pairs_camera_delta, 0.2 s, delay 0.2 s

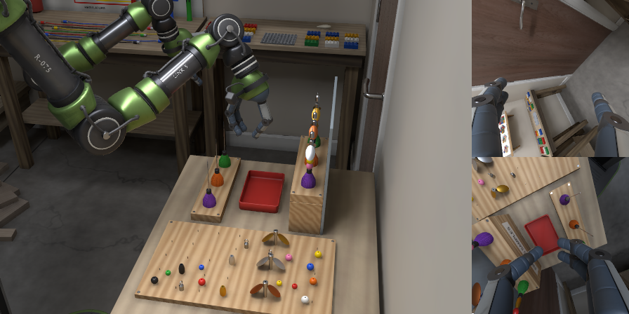R 29 -64 1274, -3 83 56, -86 -30 41, 22, tips 0 -20 146, 12 19 147, -12 18 147. L -74 -286 1578, 77 30 57, -51 82 26, 126, tips 0 75 145, 12 -74 147, -12 -74 147. Base. Camera 826, -1 -85 -53

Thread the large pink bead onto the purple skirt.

R: position x=+40 y=+82 z=-70 rotation rx=-0.9 ry=+15.1 rz=+8.4 thumb thumb_x=+0 thumb_y=+0 thumb_z=+0 index index_x=+0 index_y=+0 index_z=+0 middle middle_x=+0 middle_y=+0 middle_z=+0 | L: position x=+0 y=+0 z=+0 rotation rx=+0.0 ry=-0.1 rz=+0.0 | base forward=+0 left=+0 turn_left=+0.0
